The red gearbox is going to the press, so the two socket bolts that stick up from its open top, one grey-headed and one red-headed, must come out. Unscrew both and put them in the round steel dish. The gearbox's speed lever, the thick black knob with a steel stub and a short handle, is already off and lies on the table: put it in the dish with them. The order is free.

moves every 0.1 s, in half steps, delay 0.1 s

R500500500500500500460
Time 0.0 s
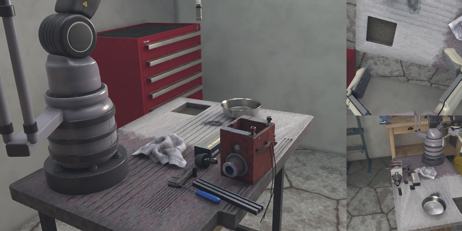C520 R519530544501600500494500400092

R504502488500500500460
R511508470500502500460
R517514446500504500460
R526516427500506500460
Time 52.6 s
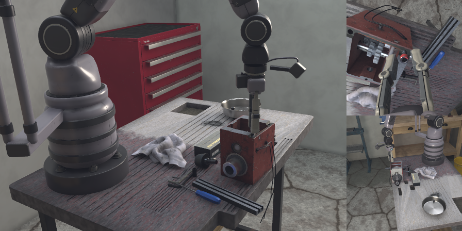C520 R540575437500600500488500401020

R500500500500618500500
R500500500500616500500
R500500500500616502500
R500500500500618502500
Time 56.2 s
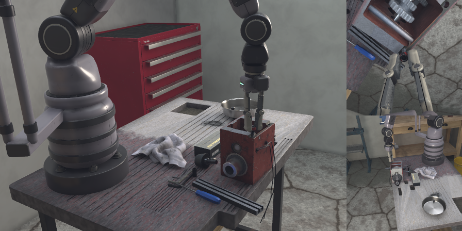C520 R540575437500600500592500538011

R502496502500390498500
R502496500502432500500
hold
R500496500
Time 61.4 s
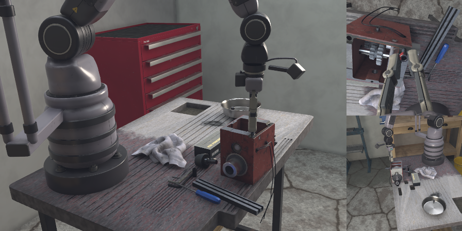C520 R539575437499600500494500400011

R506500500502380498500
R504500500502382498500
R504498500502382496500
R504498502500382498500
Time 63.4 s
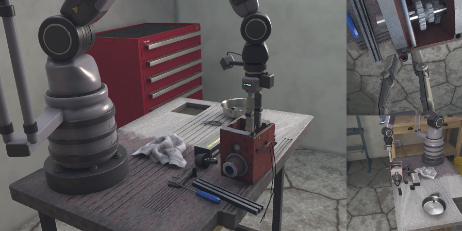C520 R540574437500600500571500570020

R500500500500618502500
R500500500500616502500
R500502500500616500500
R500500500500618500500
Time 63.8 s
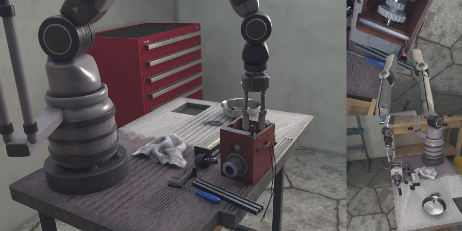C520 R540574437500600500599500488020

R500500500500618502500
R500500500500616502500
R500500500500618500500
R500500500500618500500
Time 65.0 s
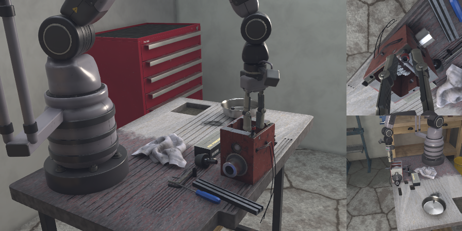C520 R540575437500600500405500468020

R500500500500618500500
R500500500500618502500
R500500500500618502500
R500500500500618500500
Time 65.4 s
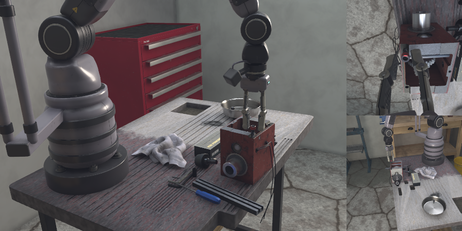C520 R540575437500600500416500554020

R500500500498616500500
R500500500498600500480
R500500500500518500500
R500500500502430500500
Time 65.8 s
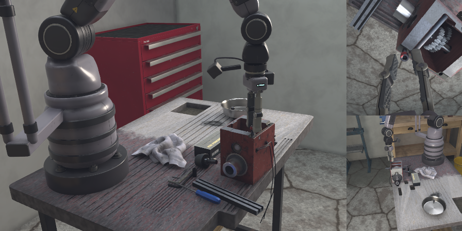C520 R540575437500600500485500599020

R500500500500392500500
R500500498500384498500
R500500498500380498500
R500500498500380498500
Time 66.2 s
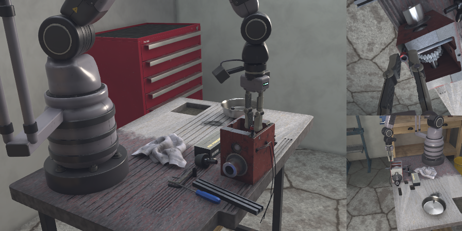C520 R540575437500600500426500567011

R502500498500382500500
R502500496500382500500
R502500496500380498500
R502500496500380498500
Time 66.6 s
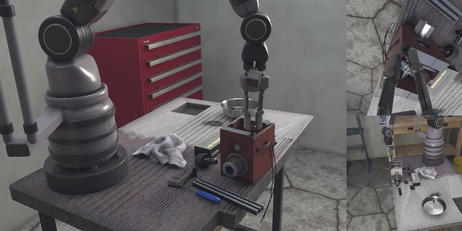C520 R540575437499600501401499484011

R504500496500382498500
R504500498500382498500
R504500498500382498500
R504500498500380498500
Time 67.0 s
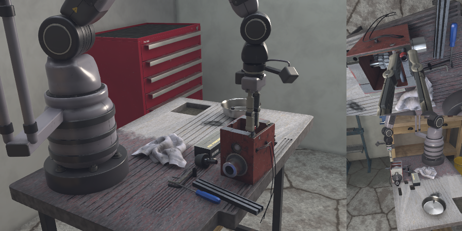C520 R539574437499600500451500413011

R506500498500382498500
R506500500502382498500
R506500500502382496500
R504500500502382496500
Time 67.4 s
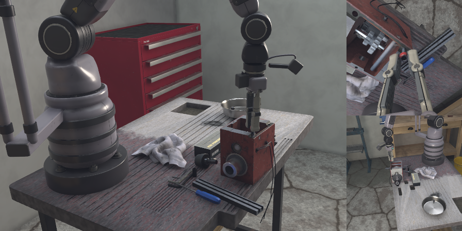C520 R540574437498600500538501407011

R504498500500380498500
R504498502500380498500
R504498502502382498500
R504496502502382498500
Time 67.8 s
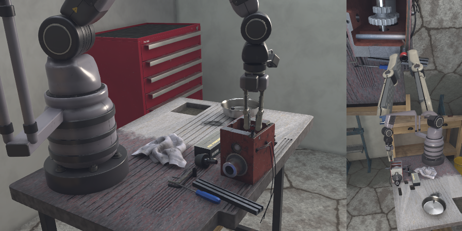C520 R540574437499600500596501472011

R502496502502382498500
R502496502502382498500
R502496502500382498500
R502494502500388498500
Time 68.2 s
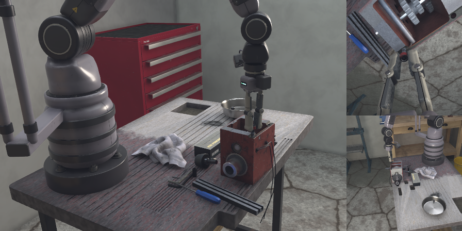C520 R540574437499600500582500558011

R500494500502430498500
hold
hold
hold
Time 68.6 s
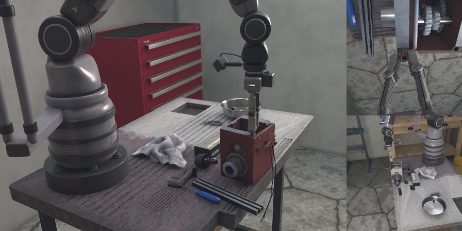C520 R540574437500600501541499591011

R500498500500500500510
R500500500500508500509
R500500500500550502500
R500500500500594502500
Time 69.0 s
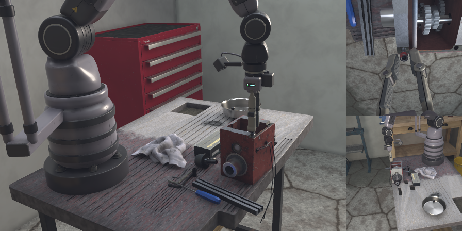C520 R540574437500600501548499588019

R500500500498612500500
R500500500498616500500
R500502500500618502500
R500502500500618502500
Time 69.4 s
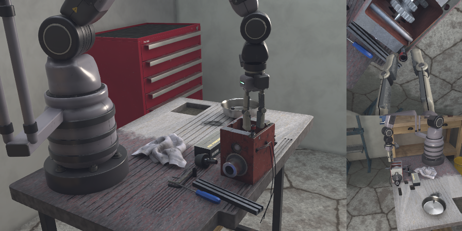C520 R540574437500600500598500522020

R500500500500618500500
R500500502500618500500
R500500500500616502500
R500500500500616502500
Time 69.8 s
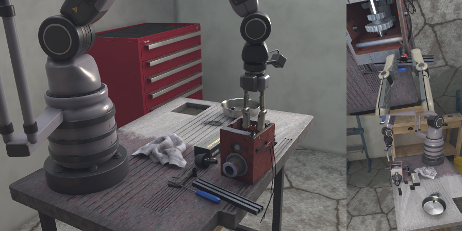C520 R540574437500600500578500437020

R500500500500618500500
R500500500500618500500
R500500500500618502500
R500500500500618502500
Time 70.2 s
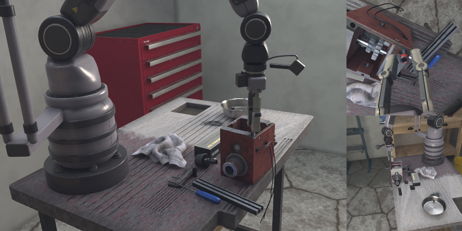C520 R540574437500600500499500400020

R500500500498616500500
R500500500498616500500
R500500500500618500500
R500500500500618500500
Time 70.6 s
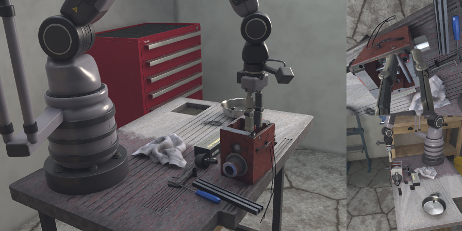C520 R540574437500600500421500438020

R500500500500618500500
R500500500500618500500
R500500500500618502500
R500500500500618502500
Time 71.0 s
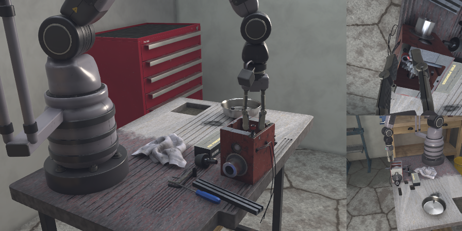C520 R540574437500600500403500523020

R500500500500618500500
R500500500500616500500
R500500500500616500500
R500500500498600500480
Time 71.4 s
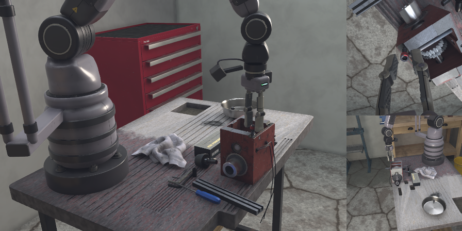C520 R540574437500600501458499591020

R500498500498518500500
R500498500500430500500
R500500500502390500500
R500500498500382500500
